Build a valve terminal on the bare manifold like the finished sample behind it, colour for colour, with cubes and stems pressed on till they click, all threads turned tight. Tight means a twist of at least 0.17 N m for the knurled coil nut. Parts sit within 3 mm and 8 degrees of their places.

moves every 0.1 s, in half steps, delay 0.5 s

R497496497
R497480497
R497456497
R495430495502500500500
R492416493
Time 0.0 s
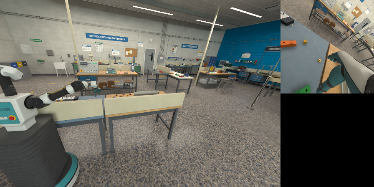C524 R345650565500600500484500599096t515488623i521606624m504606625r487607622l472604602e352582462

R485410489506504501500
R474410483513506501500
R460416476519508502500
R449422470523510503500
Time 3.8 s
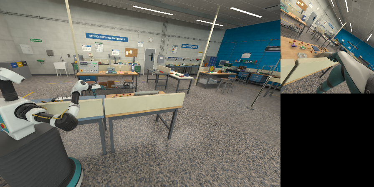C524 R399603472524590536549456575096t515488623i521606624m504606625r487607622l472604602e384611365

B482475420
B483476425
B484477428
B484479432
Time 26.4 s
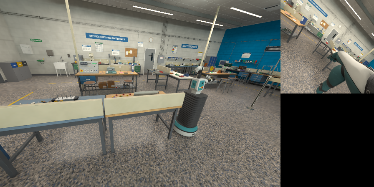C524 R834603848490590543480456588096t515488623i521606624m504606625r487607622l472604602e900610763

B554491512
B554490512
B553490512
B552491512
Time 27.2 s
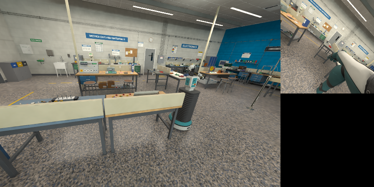C524 R811603895487590542474456586096t515488623i521606624m504606625r487607622l472604602e883610815

B540493509
B535494508
B532494507
B528494506
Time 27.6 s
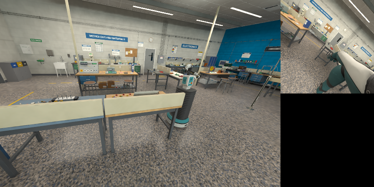C524 R799603918486590541471457585096t515488623i521606624m504606625r487607622l472604602e873610840

B524495505
B519497504
B514498503
B509498502
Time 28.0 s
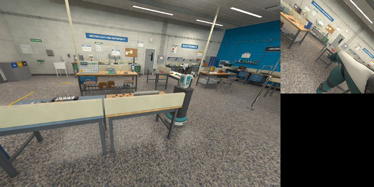C524 R788603936485590541469457584096t515488623i521606624m504606625r487607622l472604602e865610860

B504499501
B503499503
B505498508
B510495514
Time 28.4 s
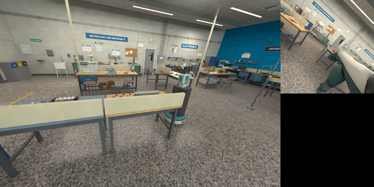C524 R782603946484590540467457584096t515488623i521606624m504606625r487607622l472604602e860611872

B516493521
B522491529
B527490536
B531488541
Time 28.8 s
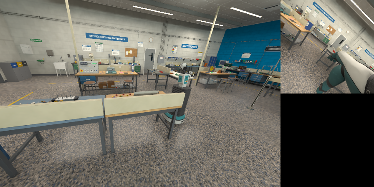C524 R780603949484590540467457584096t515488623i521606624m504606625r487607622l472604602e858611875

B534487546
B538486552
B542485557
B546483561
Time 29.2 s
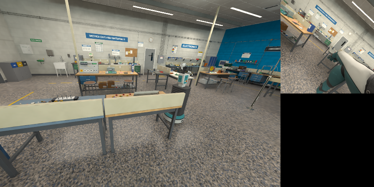C524 R770603956481590540462456581096t515488623i521606624m504606625r487607622l472604602e852611888

B549482565
B551482568
B552482570
B554481573
